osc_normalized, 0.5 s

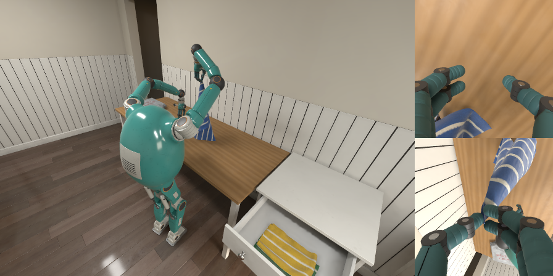R 486 3 1354, 44 12 -89, -89 20 -41, 0, tips 0 -9 144, 12 8 146, -12 7 146. L 546 258 943, 2 -1 -100, 96 26 1, 49, tips 0 34 145, 12 -32 147, -12 -33 147. Base. Camera -637 -774 1666, 73 45 -52, 55 -83 5

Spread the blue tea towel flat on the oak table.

[0.012, 0.001, 0.007, 0.000, 0.000, 0.000, 1.00, 0.000, 0.000, 0.000, 0.000, -0.006, -0.005, 0.000, 0.000, 0.000, 0.000, 0.000, 0.000, 0.000, 0.000, 0.000, 0.22, 0.000, 0.000, 0.000, 0.000, 0.000, 0.000, 0.000, 0.000, 0.000, 0.000, 0.000, 0.000]
